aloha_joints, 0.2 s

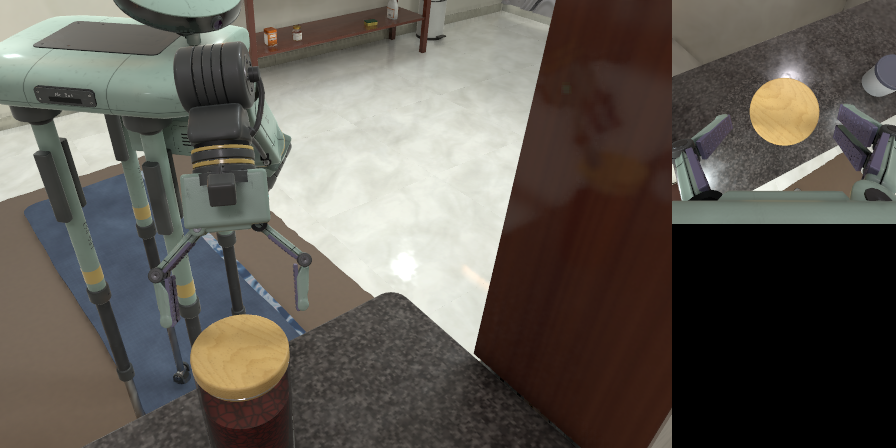R joints 58 122 52 24 120 98 -11, 458 -667 1276, 20 -57 -80, -94 -33 0, 120. Torso joints 599. Camera 623 -1044 1695, -13 79 -60, 99 17 1
[1.020, 2.135, 0.908, 0.424, 2.090, 1.712, -0.185, 1.00, 0.599]

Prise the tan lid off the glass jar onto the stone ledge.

[1.010, 2.092, 0.915, 0.456, 2.091, 1.674, -0.200, 1.00, 0.599]
